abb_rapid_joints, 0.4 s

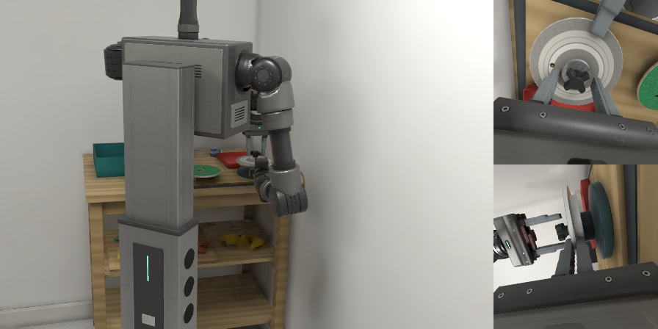R joints -1 14 -37 97 8 1 -79, 522 -54 66, 87 50 0, 0 0 -100, 6. L joints 95 -14 -132 57 -54 26 -150, 589 -14 103, 0 0 -100, -67 74 0, 52. Torso joints 848. Base. Camera -1404 -827 651, 89 38 -27, 40 -91 4
T_ROB_R: MoveAbsJ [-0.9,13.9,-37.4,96.6,8.4,1.1,-79.5], vmax, fine, tool0;
T_ROB_R: g_MoveTo 5.7;
T_ROB_L: MoveAbsJ [94.6,-14.4,-132.0,56.6,-54.3,26.2,-149.7], vmax, fine, tool0;
T_ROB_L: g_MoveTo 51.8;
Set_torso [848.4];
Set_base [0.0,0.0,0.0];

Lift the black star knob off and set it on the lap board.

T_ROB_R: MoveAbsJ [-0.9,13.9,-37.4,96.6,8.4,1.2,-79.5], vmax, fine, tool0;
T_ROB_R: g_MoveTo 0.2;
T_ROB_L: g_MoveTo 14.7;
Set_base [-0.1,0.0,0.0];
